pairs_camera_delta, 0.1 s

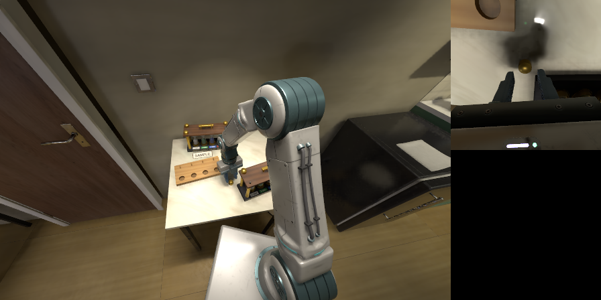R 29 139 745, 8 78 62, 90 -33 30, 38. Base. Head 13 48. Camera 693, 0 -67 -74

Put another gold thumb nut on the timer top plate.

position x=+0 y=+4 z=+3 | base forward=+0 left=+0 turn_left=+0.0
